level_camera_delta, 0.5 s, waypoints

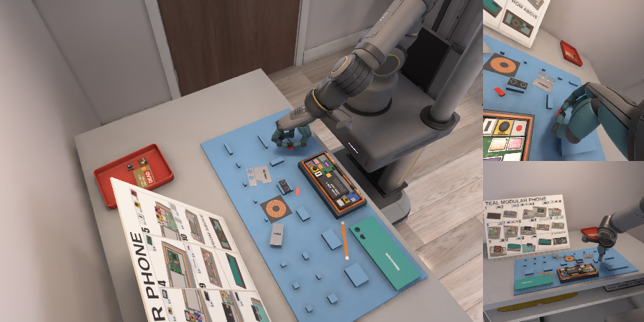R 85 632 493, -1 99 -12, -100 0 9, 5, tips 15 26 91, 15 49 92, 5 38 52. Base. Camera 1490, -3 81 59, 100 4 0

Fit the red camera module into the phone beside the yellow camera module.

R510475490498483501496t501506497i501494497m500500500 B500500500
